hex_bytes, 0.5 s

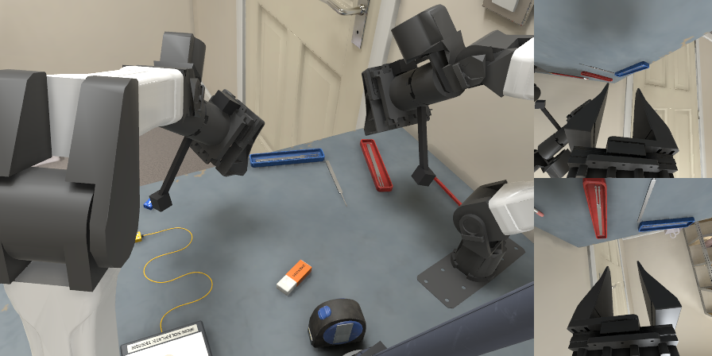R 213 458 647, -28 67 69, -93 1 -38, 45. L -41 483 573, 53 67 51, -63 -9 77, 45. Camera 583, 2 67 74, 100 -3 0

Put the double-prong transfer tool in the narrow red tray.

8007FF8008008008006729677A14A85FA813506674
